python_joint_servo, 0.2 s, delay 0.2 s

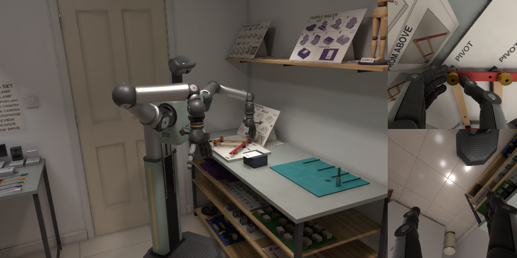R joints 163 60 -143 130 -84 32 56, 378 -346 296, 0 -1 -100, 0 100 -1, 126, tips 0 -75 145, 23 74 147, 0 74 147, -23 74 147. L joints 69 113 -89 90 -71 8 154, 198 717 74, 0 0 -100, -7 -100 0, 23, tips 0 22 145, 23 -17 146, 0 -19 146, -23 -18 146. Torso joints 716. Base. Camera 1055 -1448 800, -51 82 -27, 85 52 -5
right.servo_j([2.844, 1.050, -2.487, 2.264, -1.464, 0.566, 0.969])
right.gripper.move(0.126)
right.move_thumb(0.000, -0.075, 0.145)
right.move_index(0.023, 0.074, 0.147)
right.move_middle(0.000, 0.074, 0.147)
right.move_ring(-0.023, 0.074, 0.147)
left.servo_j([1.206, 1.975, -1.557, 1.573, -1.243, 0.142, 2.690])
left.gripper.move(0.023)
left.move_thumb(0.000, 0.022, 0.145)
left.move_index(0.023, -0.017, 0.146)
left.move_middle(0.000, -0.019, 0.146)
left.move_ring(-0.023, -0.018, 0.146)
torso.move(0.716)
base.move(0.000, 0.000, 0.000)

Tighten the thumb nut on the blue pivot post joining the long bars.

right.servo_j([2.843, 1.049, -2.487, 2.264, -1.463, 0.567, 0.970])
left.servo_j([1.122, 1.976, -1.522, 1.574, -1.200, 0.178, 2.005])
left.gripper.move(0.005)
left.move_thumb(0.000, 0.007, 0.140)
left.move_index(0.023, -0.013, 0.145)
left.move_middle(0.000, -0.013, 0.144)
left.move_ring(-0.023, -0.014, 0.145)
